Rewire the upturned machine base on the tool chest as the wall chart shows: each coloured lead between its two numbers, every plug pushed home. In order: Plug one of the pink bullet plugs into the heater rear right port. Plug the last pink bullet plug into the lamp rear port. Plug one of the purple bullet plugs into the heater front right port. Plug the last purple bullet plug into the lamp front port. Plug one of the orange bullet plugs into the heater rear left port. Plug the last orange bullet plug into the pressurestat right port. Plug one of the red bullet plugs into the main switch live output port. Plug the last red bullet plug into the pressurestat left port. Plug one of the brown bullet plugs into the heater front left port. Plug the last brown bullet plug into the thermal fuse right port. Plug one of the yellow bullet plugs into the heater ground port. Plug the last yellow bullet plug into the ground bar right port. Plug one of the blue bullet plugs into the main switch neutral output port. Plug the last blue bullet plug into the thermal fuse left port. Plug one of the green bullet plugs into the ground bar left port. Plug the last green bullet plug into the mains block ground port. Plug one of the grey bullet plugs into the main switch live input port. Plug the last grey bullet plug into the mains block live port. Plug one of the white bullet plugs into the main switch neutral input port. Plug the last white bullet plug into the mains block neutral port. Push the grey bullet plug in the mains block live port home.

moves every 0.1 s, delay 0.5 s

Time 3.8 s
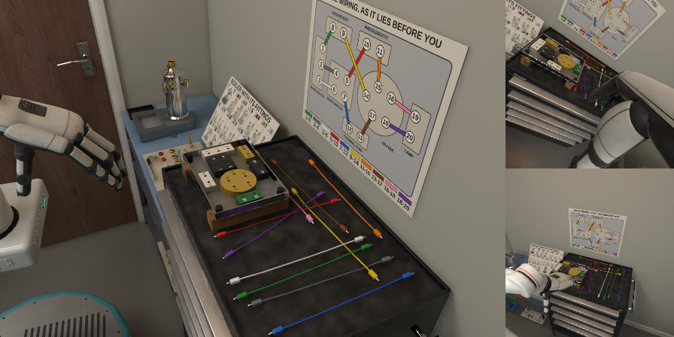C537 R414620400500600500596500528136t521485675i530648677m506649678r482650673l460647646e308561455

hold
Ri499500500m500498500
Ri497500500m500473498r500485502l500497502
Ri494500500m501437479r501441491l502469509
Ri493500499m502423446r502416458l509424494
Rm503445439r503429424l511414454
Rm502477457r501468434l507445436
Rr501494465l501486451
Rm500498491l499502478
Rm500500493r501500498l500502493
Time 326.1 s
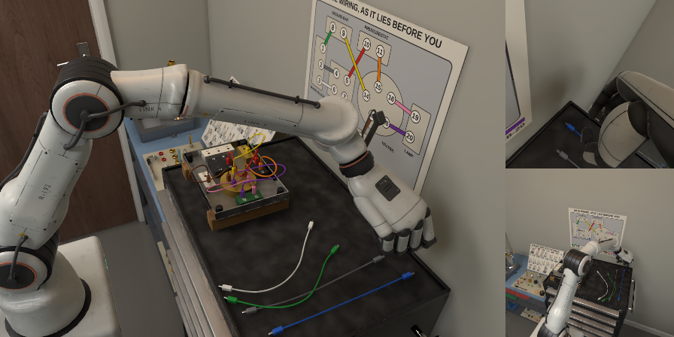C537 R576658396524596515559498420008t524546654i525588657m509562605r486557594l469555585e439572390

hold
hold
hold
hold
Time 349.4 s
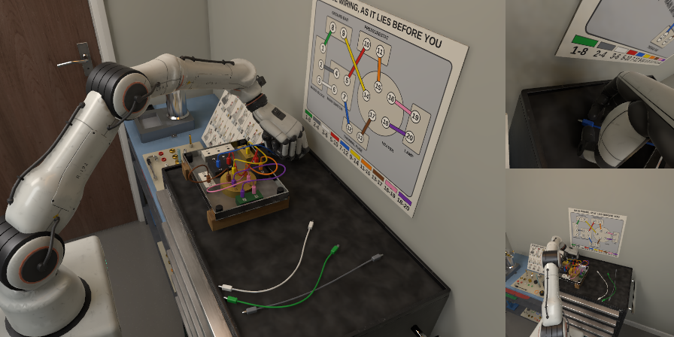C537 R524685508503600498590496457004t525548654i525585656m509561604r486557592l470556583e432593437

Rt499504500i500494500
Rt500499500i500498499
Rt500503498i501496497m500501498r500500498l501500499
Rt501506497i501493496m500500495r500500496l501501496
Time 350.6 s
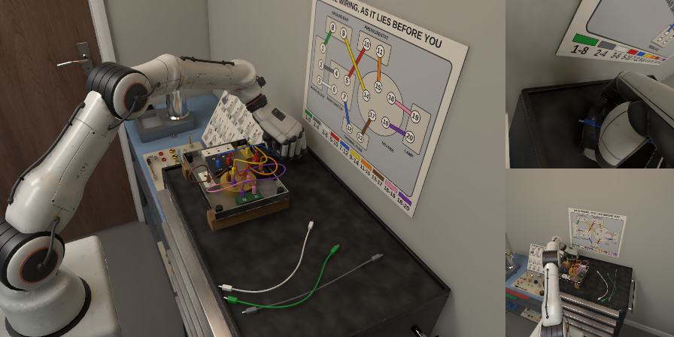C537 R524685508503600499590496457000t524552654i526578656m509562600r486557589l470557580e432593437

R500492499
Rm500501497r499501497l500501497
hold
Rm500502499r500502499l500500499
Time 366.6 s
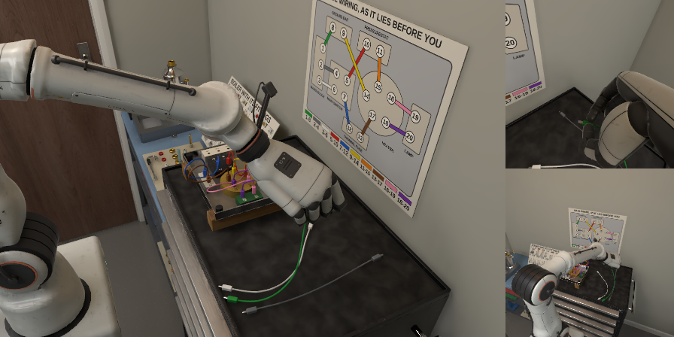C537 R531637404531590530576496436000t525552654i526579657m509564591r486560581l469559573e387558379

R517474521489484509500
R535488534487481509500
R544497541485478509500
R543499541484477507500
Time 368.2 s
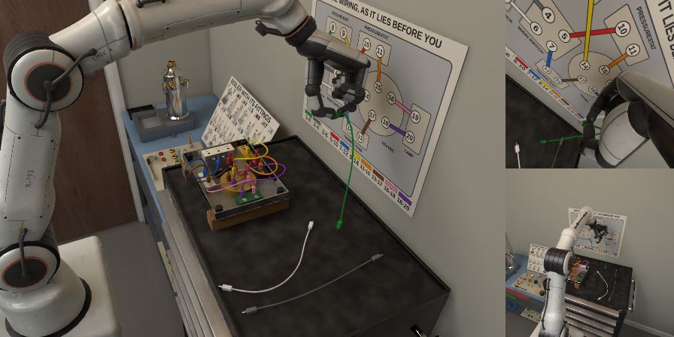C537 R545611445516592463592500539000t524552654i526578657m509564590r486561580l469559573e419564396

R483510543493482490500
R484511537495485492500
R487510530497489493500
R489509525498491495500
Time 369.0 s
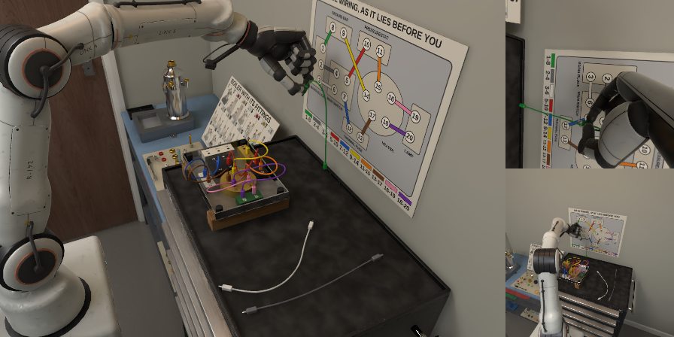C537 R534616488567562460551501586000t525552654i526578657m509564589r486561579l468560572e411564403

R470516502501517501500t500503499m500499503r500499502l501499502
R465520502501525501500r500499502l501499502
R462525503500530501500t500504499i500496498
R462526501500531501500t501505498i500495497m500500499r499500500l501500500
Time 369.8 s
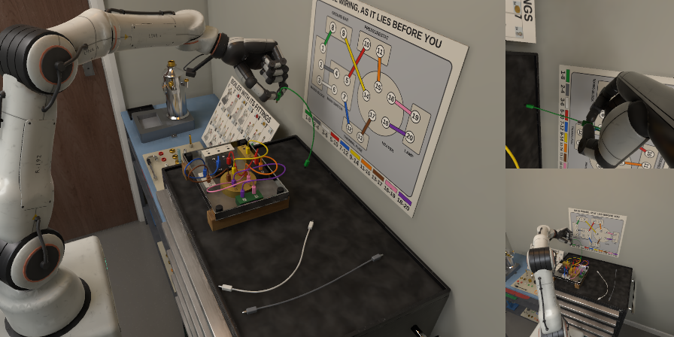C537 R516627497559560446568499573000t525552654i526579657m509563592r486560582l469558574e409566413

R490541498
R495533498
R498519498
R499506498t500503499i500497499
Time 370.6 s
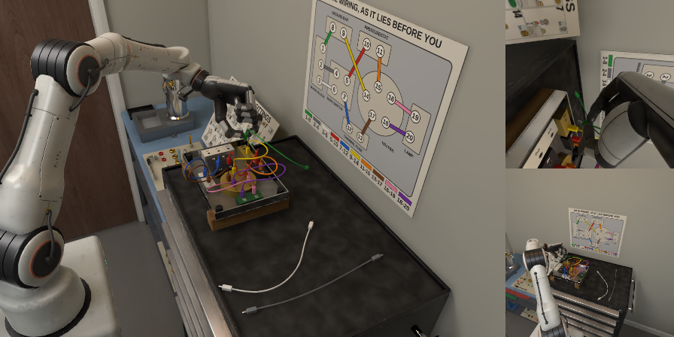C537 R495658496533560427591500542000t525552654i526579657m509564589r486561580l469559573e411579434

Rm500499503l501499502
R500498498
hold
hold
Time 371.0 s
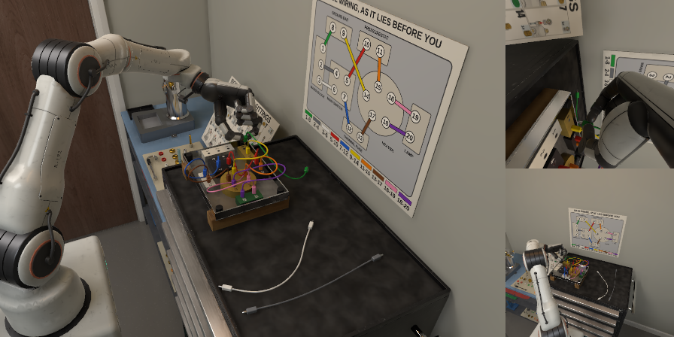C537 R495659496533560427591500541000t525552655i526579658m509563592r486560582l469558574e411580434

R499498498
hold
hold
hold
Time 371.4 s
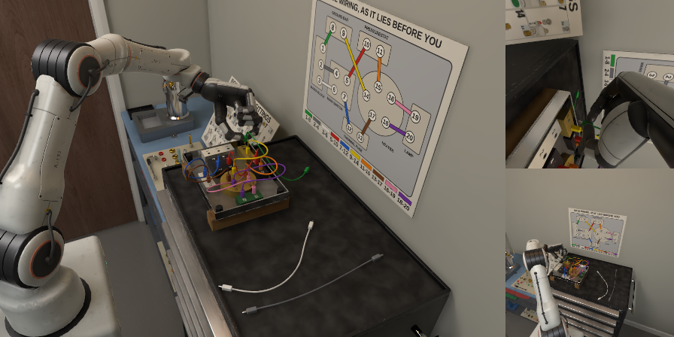C537 R495659496533560428591500541000t525552654i526579657m509562595r486559585l470557577e411579434

hold
hold
hold
hold
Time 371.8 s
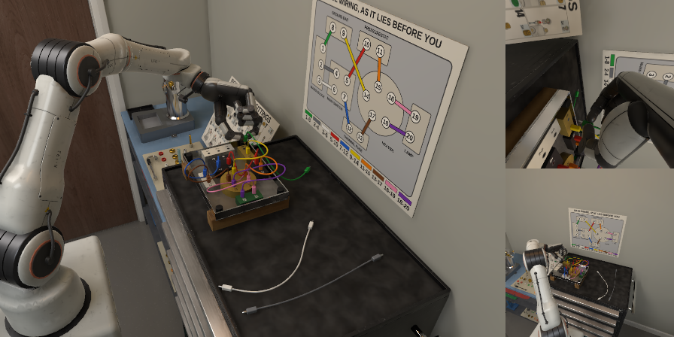C537 R495659496533560428591500542000t525552654i526579657m509562595r486559585l470557577e411579434

hold
hold
hold
hold
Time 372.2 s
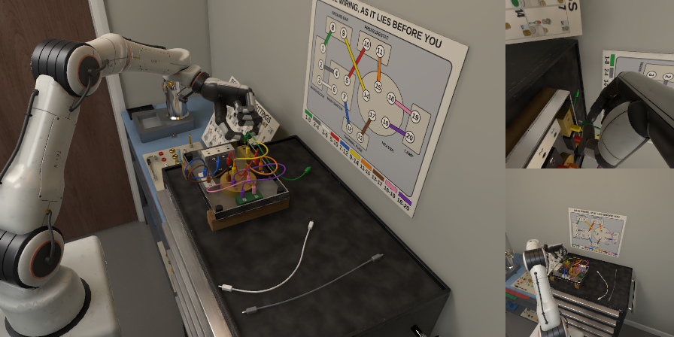C537 R495659496533560428591500542000t525552654i526579657m509562595r486559585l470557577e411579434

hold
hold
hold
hold
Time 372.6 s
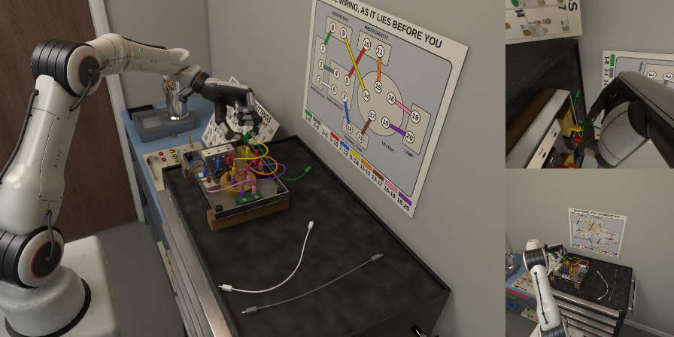C537 R495659496533560428591500542000t525552654i526579657m509562595r486559585l470557577e411579434

hold
hold
hold
hold
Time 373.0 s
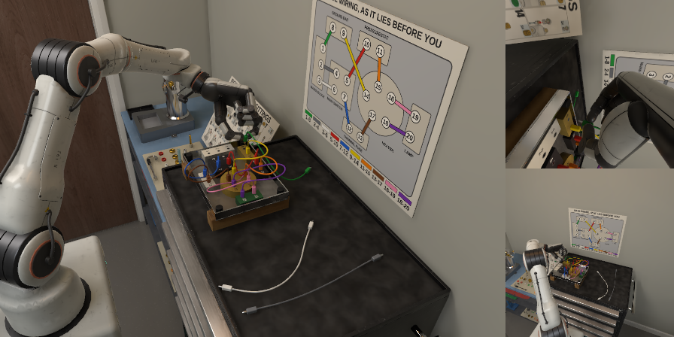C537 R495659496533560428591500542000t525552654i526579657m509562595r486559585l470557577e411579434

hold
R499506499t501503499i501496498m500501501
R499512500t501505498i501495497m500501499r500501498l500501499
R499512499m500501497r500501497l500501497
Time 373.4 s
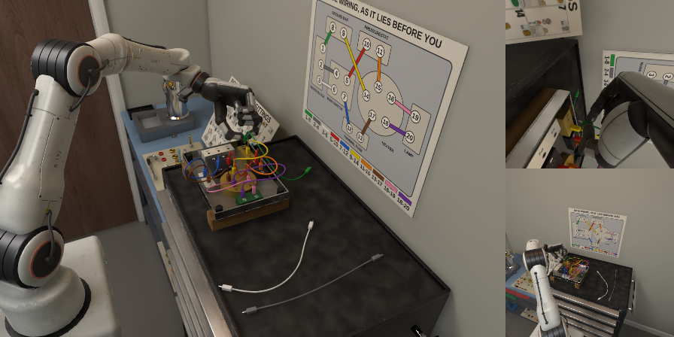C537 R495659496533560428591500542000t525552654i526579657m509562595r486559585l470557577e411579434

R499507499m500500496r500501496
R499503499500500500500i501495498m500501496l500501497
R499501499m500501497r499501497
R498500500
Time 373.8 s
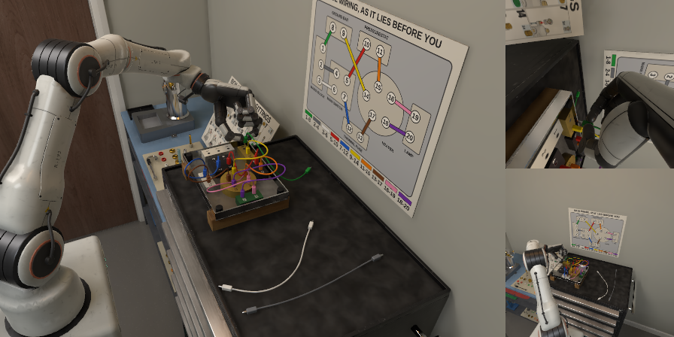C537 R495661496533561428591500541000t525552654i526579657m509562596r486559585l470557577e411580434

R497500501
R496501501
R496501500t501505498m500500499r500501499
R498501500t501506497i501494497
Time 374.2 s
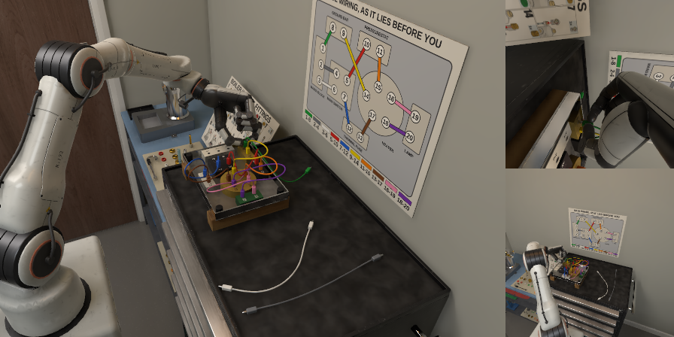C537 R495664496533560427591500541000t525552654i526579657m509563591r486560581l469559574e412581436

R499501499t501507496i501493496
R499501498t501508496i501492495
R499501498t502509496i502491495
Rt501510496i502490495
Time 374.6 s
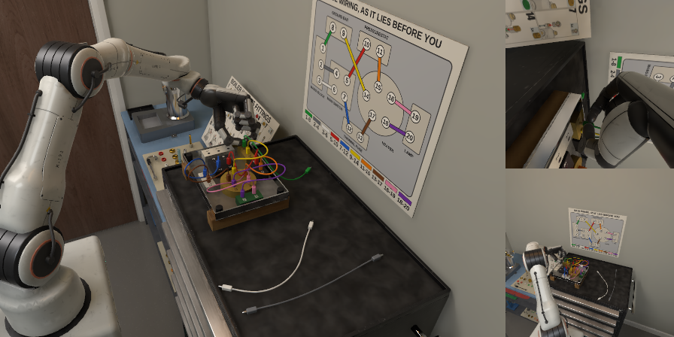C537 R494664497533560427591500541000t525553654i526578657m509564590r485560580l469559573e411581436

Rl501501499
hold
R500501498
R500502498
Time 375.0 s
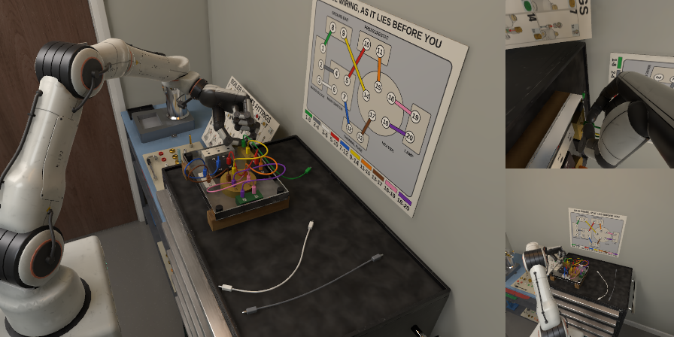C537 R494664497533560427591500541000t525553654i526579657m509564589r486561580l469559573e411582437

R500503497
R499504497t501508497i501492496
Rt501503499i501497499
Rt500499500i500501500l500500501
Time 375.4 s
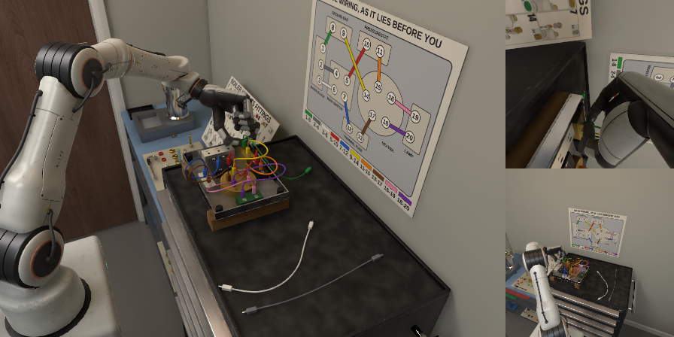C537 R494664497533560427591500541000t525553654i526579657m509564589r486561579l469560572e411582437

Rt501498500l500500501
Rt501497500i500502500l501500500
Rt501497500i500503500l501500500
Rt500497500i500504500
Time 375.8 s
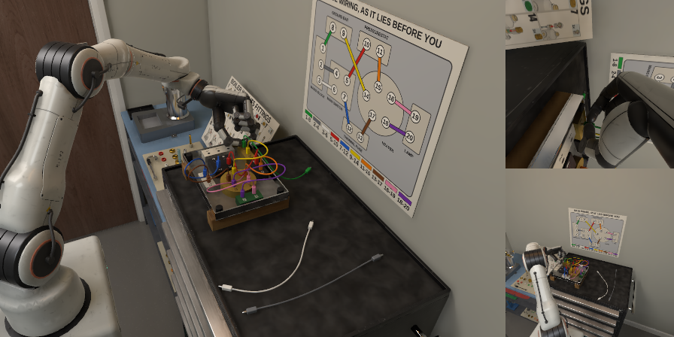C537 R494665497533560428591500542000t524553654i526579657m509564589r486561579l469560572e411582437

Rt499499500i499503500m500500501r500500501
Ri499502500m500499507r500499502l500500504
Rm500497510r500497509l501497507
Rm500498511r500498506l501496509
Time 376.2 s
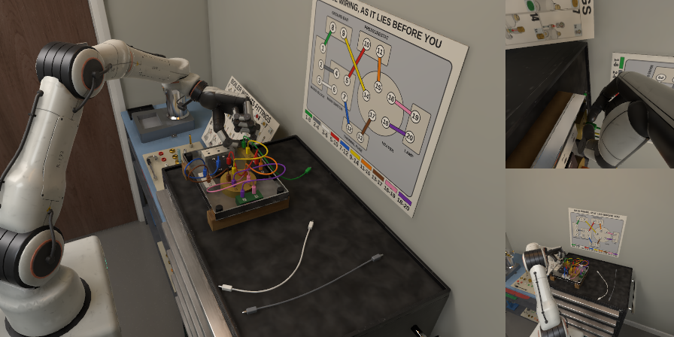C537 R494666497533560427591500541000t525551654i526580657m509564589r486561579l469560572e411582437

Rm500500508r500496506l501498505
Rr500498505l500500502
Rm500500503l501500502
Rm500500503r500500503
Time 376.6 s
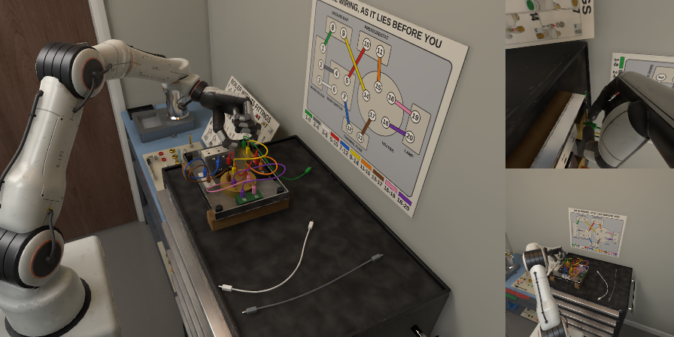C537 R494666497533560427591500541003t524549654i525584657m509563593r486560581l468560574e411582437

Rr500501502l501500502
Rr500501502l500499502
R500498498r500501502
R502491494
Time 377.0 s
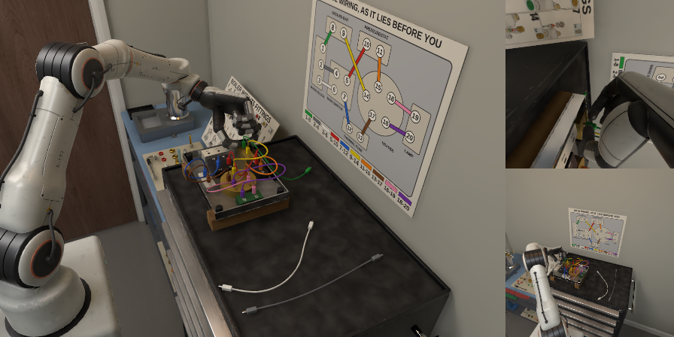C537 R494666497533560427591500541003t524549654i525585657m509562603r486556590l469557581e411582437

R503485490t500502500i501496499
R502488492t500505500i501494499l501500500
hold
Ri500495500
Rt500498500i499500500
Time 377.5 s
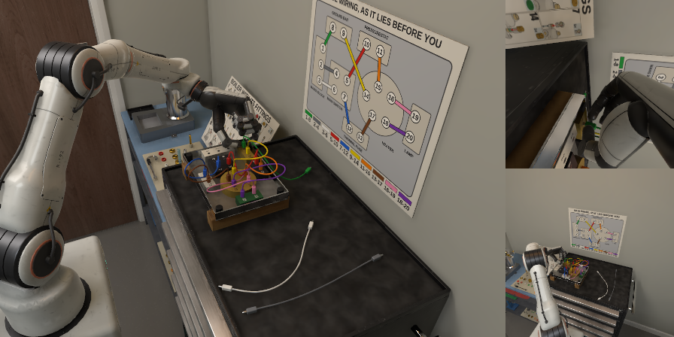C537 R494665497533560427591500541002t524549654i525585657m509561605r486557593l469555584e411582437

Rt501505497i501494497m499500498r500500498l500500498
Rt502513494i503487493m500500495r500500496l501500496
Rt503518491i504482490r500500496
Rt502517491m500500495r500500496l501501496
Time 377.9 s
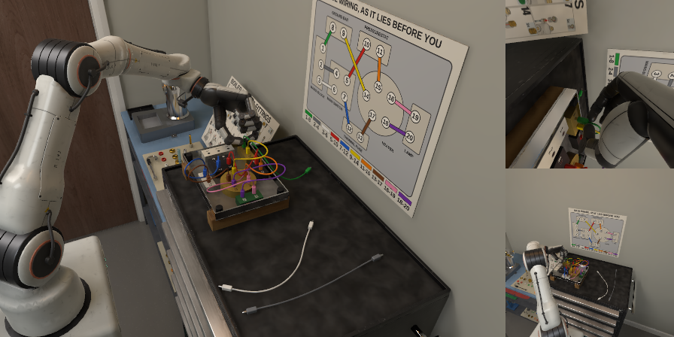C537 R495662494533560427591500541000t524553654i526580657m509561605r486557594l470555584e411579434

R499502498t503518491i504483490m500500495r500500496l501501496
R500505498t503515493i503486492r500500496
R500508498t502512495i502489494m500500496r500501496l500501497
R501510497t502509496i502491496m500501496r500501497l500501497
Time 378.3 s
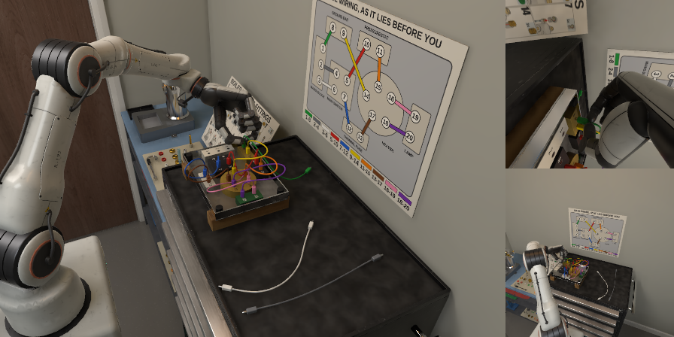C537 R495662495533560427591500541000t524554653i527578656m509561603r486557592l470555583e411580434

R500509498t502506498i501494498m500501498r499502498l500501498
R498508499t502504499i501496498m500501501r499502500l500500501
R497509498
R497509497t503506498i501493497m500500503r500500502l500500502
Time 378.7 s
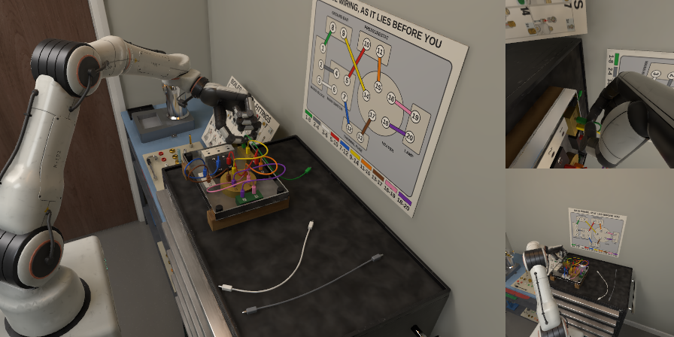C537 R495662495533561428591500542000t524556653i527575655m509562596r486557586l470557577e411579434

R498508497
R500508497
R500506497t504507498i502491496
R499504497
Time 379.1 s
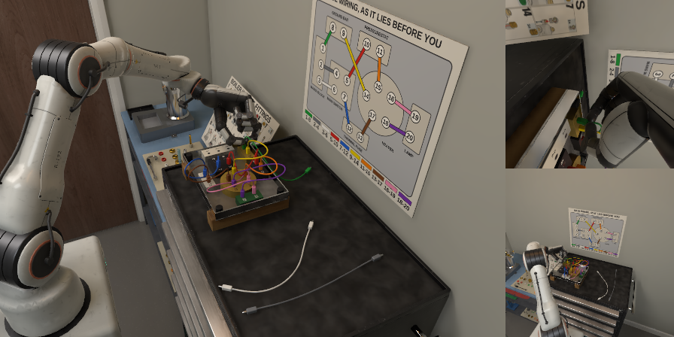C537 R495663495533561428591499542000t522556653i526577656m509563594r486559584l469557576e412580435

R499503498t504508497i502490495m500500499r500500499
hold
Rt504509496i502489494l501500499
hold
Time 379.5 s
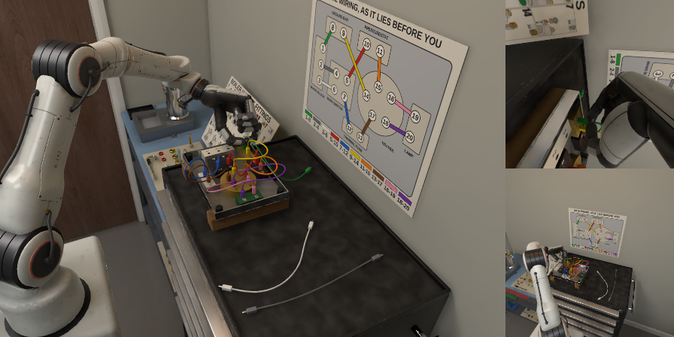C537 R495663495533561428591499542000t522557653i526577656m509562596r486559586l469558577e411580435

Rt504510496i502489494m500500499r500501499
Rt503506497i501493496m500500501r500500501l501499501
Rt502498500i499502499m499498505r500500504l500500504
Rt502492502i499508501m499498507r500500506l500500505
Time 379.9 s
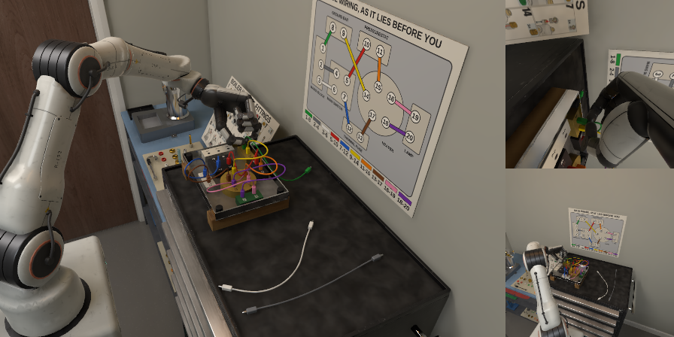C537 R495663495533561428591500541000t522557653i526577656m510562596r486559585l469558577e411580435

Rt502491502i499508501m500498506l500500504
Rt502492502i499507501m500500503r500500503
Rt501497500i500503500m500501503r500499502l500499502
R499499498i499500500r500499502
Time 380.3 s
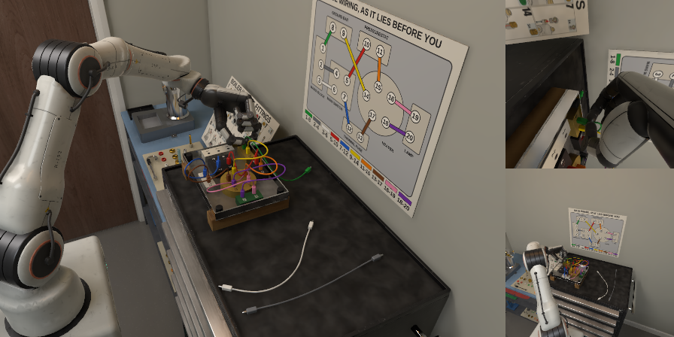C537 R495663495533561428591500541000t522557653i526577656m510562596r486559585l470557577e411580435

R499498498t500499500i500501500m500501502r500499502
R499494499t500498500i500502500r500499502l501499501
R499489501l501499501
R498483503501500500500
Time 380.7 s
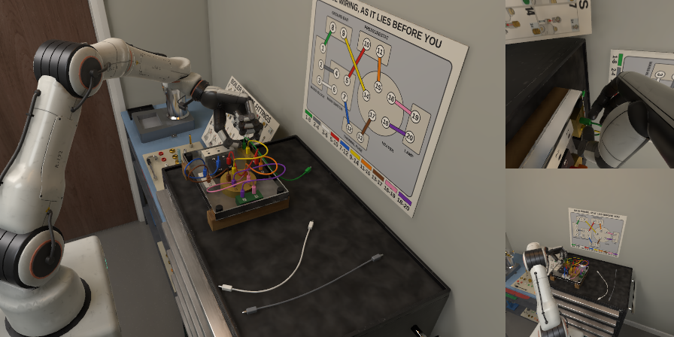C537 R495664495533560427591500541004t524547655i525586657m509560603r486559591l469557582e412580435

R498477503502500501500
R503467500504502502500
R510458496506505502500
R515451494511509504500
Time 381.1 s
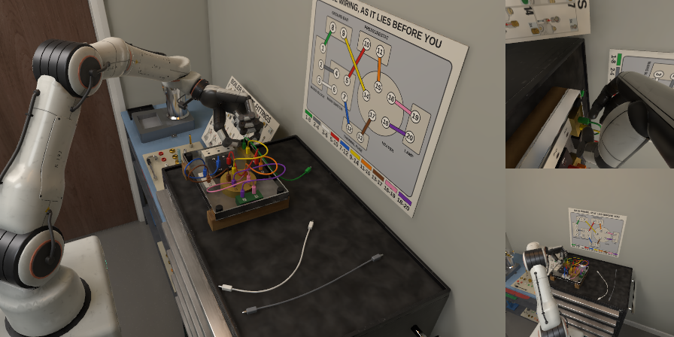C537 R495663495533560427591500541007t525546654i525588657m509561605r486557594l470556584e411580435

R519446492516513505500
R526445489520516505500
R533451486524518504500
R544470483526520502500
